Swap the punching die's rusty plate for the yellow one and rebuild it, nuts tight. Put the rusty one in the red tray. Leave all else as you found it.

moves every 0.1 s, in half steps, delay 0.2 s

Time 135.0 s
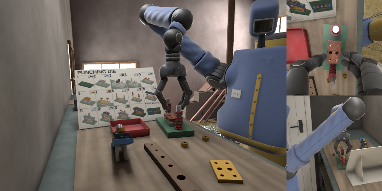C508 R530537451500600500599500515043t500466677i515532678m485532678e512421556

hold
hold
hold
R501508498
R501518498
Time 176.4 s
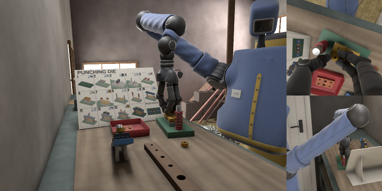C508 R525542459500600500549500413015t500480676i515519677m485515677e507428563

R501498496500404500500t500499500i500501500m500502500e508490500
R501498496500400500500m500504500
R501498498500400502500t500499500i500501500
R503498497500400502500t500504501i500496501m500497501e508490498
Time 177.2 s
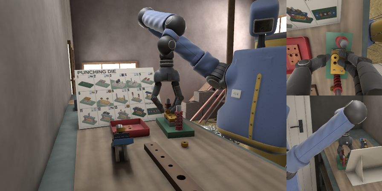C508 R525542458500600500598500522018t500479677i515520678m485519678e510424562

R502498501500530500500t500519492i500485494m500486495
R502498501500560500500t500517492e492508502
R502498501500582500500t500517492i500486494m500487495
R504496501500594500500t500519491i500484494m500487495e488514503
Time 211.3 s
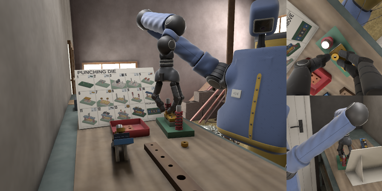C508 R525542458500600500587500451021t500478676i515523678m485519677e508426563

R503498495498400500500
R503500495500414500500t500504500i500496500e506492499
R503504497500450500500t500505500i500496500m500496500
R504502499500490502500i500501500m500496500
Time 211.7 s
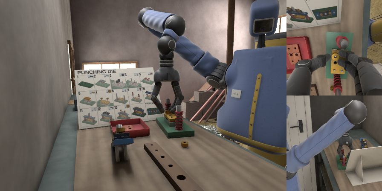C508 R525542458500600500598500522019t500479677i515520678m485520678e510424563

R502500501500530500500t500501500i500499500m500499500
R502500501500560500500t500512495i500490497m500492497
R502500501500582500500t500522489i500482493m500485493e489514505
R503498503500594500500t500524487i500481492m500483492
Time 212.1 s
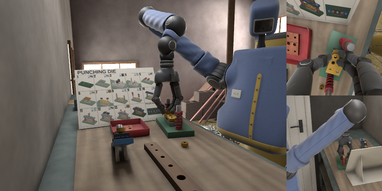C508 R525542457500600500594500535015t500481677i515520678m485517678e511424562

R505496503500600500500t500523489i500482493e489514505
R504496501500600500500i500482493m500484494
R506496501502598500500t500524488i500481492e490512502
R506496501500594500500
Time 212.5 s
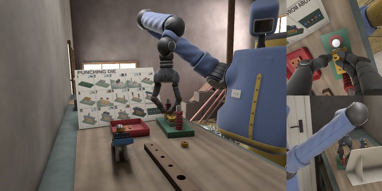C508 R524543458500600500596500471009t500484675i515517677m485515676e508426563

R506496501500564500500
Rt500523489i500483494
R506496499500506500500
Rt500522490i500484494m500485494
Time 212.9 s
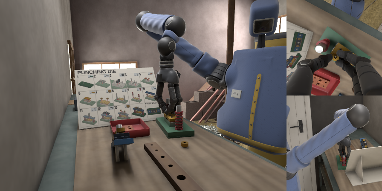C508 R525543459500600500561500420008t500484675i515516677m485514677e507429563

Rt500521490m500486494
Rt500518492i500487495m500488496
R504496499500498500500t500508497i500494498m500495498
R504496499500496500500t500499500i500501500m500501500
R504494499500496500500t500498500i500502500m500502500
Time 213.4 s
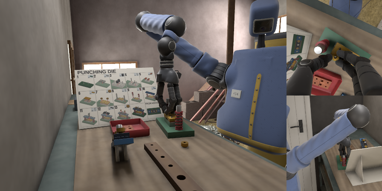C508 R525543459500600500558500419009t500483676i515516677m485514677e506429563

R504492499500494500500t500497500i500503500m500503500e504494501
R503490497500470500500t500497500i500504500m500504500e508490500
R501492498500436500500t500495500i500506500m500506500e506492501
R501498498500416500500e506494501
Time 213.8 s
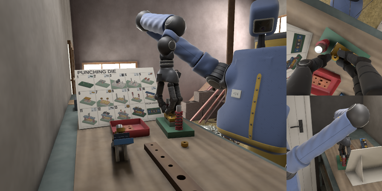C508 R525542459500600500562500422015t500480676i515519678m485517677e507428563

R501498496500410500500m500504501
R501498496500410502500
R501498498500410502500t500499500e506492501
R503498497500412500500
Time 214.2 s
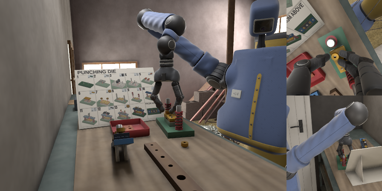C508 R525542458500600500596500471025t500476676i515524678m485523678e509426563

R503496497500414500500t500502500i500498500m500498500e509490502
R503500497498440500500t500504500i500496500m500495500
R504504499498474500500t500504500
R502506500500496500500t500504500i500496500m500495500
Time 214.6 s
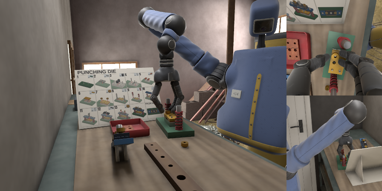C508 R525542458500600500595500532024t500476676i515523678m485523678e511424562

R502502500500504500500t500504500i500496500m500495500
R501498498500506502500t500504500i500496500m500495500
R502498500500506502500t500501500i500501500m500501500
Rt500508497i500494498m500493497
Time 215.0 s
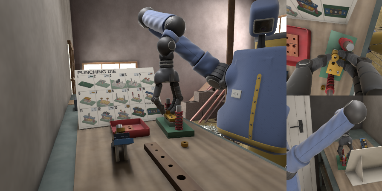C508 R525543458500600500593500536015t500480677i515519678m485518678e510424562

Rt500519491i500485494m500484493
Rt500529485i500477490m500476489
hold
R504496499500502500500
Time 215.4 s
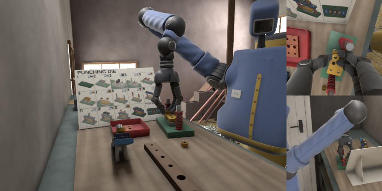C508 R525543458500600500594500534011t500483676i515517677m485516677e510424562

R504496499500518500500i500479491
R502496501500540500500m500479491e495506503
R502496501500552500500
R502496501500554500500
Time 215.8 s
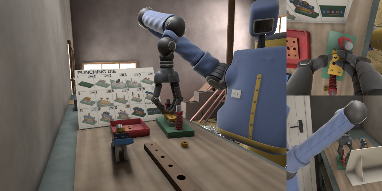C508 R525543458500600500597500526009t500484675i515517677m485515677e510424562

R504496501500542500500
R504496499500524500500e499502502
R504496499
hold
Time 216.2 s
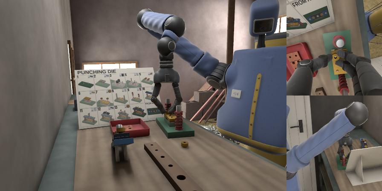C508 R525543458500600500600500493009t500484675i515516677m485515677e509426563

hold
R504496501500524500500
R504496501500546500500
R504496501500554500500e494508501
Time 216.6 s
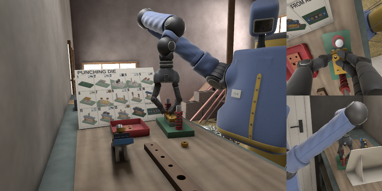C508 R525543458500600500599500490009t500484675i515516677m485515677e509425562

R504496501500552500500
R506496499500540500500
R504496499500522500500
hold
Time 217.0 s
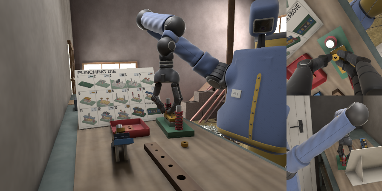C508 R525543458500600500589500455009t500483675i515516677m485514677e508427563

hold
R506496499500524500500
R506496499502546500500e496506501
R504496499500556500500
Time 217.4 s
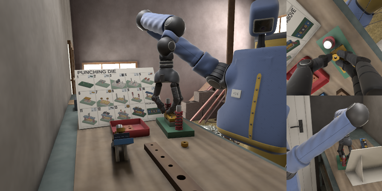C508 R525543458500600500586500449009t500483675i515516677m485514677e508427563

R503496497500554500500
R503496497500538500500t500527486i500484493m500477490
R501496498500520500500
R501496496500510500500
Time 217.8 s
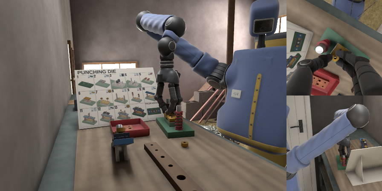C508 R525543459500600500562500421008t500483675i515512676m485516677e507429563

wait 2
Rt500521490i500489495m500482492
Rt500507497i500496499m500493498
Rt500499500i500501500m500501500
Rt500498500i500502500m500502500
Rt500497500i500504500m500503500
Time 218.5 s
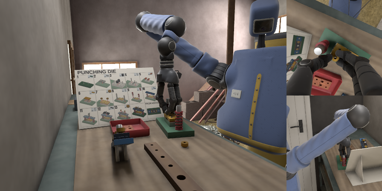C508 R525543459500600500558500418009t500483676i515512676m485516678e506429563

Rt500497500i500506500m500504500
Rt500492500i500513501m500509500
Ri500515502m500507500
R502498500i500513502
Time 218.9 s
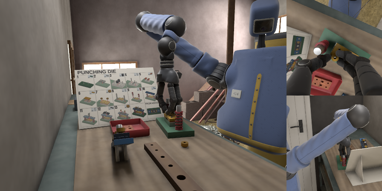C508 R525543459500600500557500418015t500479676i515514676m485519678e506429563

Ri500504501
R504494501i500499500
R504482499e509488504
R502464500i500499500m500501500
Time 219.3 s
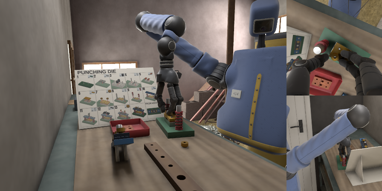C508 R525543458500600500557500418032t500472676i515529678m485526678e506429563

R502440500
R503426497500498502500
R505428488500486502500
R507440478502474500500e526468489
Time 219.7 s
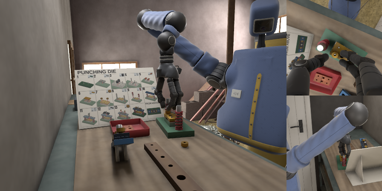C508 R525536459500600500557499418032t500472676i515527678m485527678e509425565

R507462463502466500500e522474470
R508478449500464500500e513482454
R510492440500462500500e507488445
R510496440500462500500
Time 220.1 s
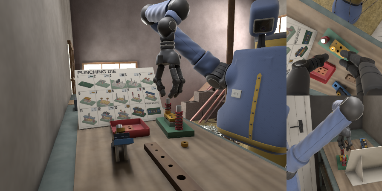C508 R526524454500600500569500428032t500472676i515527678m485527678e515419563

R512498439500464502500
R512498439499464502500
R512498439498464500500
R510498440498464500500e510494448
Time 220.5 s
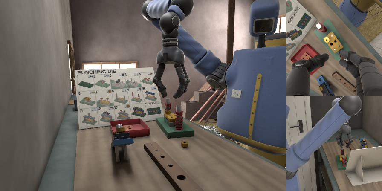C508 R527523442500600501586500449032t500472676i515527678m485527678e517416550

R511498442500464500500e514492447
R512498439500462500500e515492445
R512498439498462500500
R512498439498464500500
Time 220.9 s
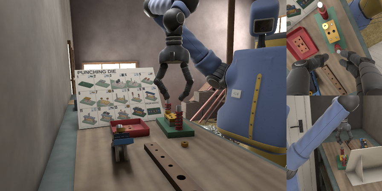C508 R529523429500600501597500474032t500472676i515527678m485527678e520414537

R511498442498464500500
R511500442498464500500
R511504442498464500500
R511510444500462502500e522498445
